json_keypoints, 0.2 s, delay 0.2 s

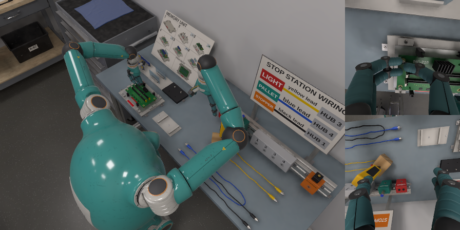R 439 18 260, 0 0 -100, 0 100 0, 126, tips 0 -75 146, 12 74 147, -12 74 147. L 361 511 38, 0 0 -100, 8 -100 0, 1, tips 0 10 130, 12 -9 131, -12 -6 129. Base. Camera -109 -533 1206, 34 50 -80, 79 -61 -4
{"right": {"points": [439.0, 18.0, 380.1, 438.7, -54.7, 259.9, 439.0, 91.4, 260.3], "thumb": [0.0, -74.9, 145.6], "index": [11.5, 73.7, 146.7], "middle": [-11.5, 73.7, 146.7]}, "left": {"points": [361.0, 511.3, 157.6, 362.2, 500.9, 37.6, 360.6, 521.6, 37.6], "thumb": [0.0, 10.4, 129.8], "index": [11.5, -8.6, 131.1], "middle": [-11.5, -6.3, 129.2]}, "base": [0.0, 0.0, 0.000]}

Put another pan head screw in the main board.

{"right": {"points": [438.9, 18.0, 380.0, 438.7, -54.7, 259.8, 439.0, 91.4, 260.2]}, "left": {"points": [360.9, 511.4, 157.6, 362.8, 493.3, 37.6, 360.0, 529.3, 37.5], "thumb": [0.0, 17.7, 129.8], "index": [11.5, -16.6, 131.1], "middle": [-11.5, -15.0, 130.2]}}
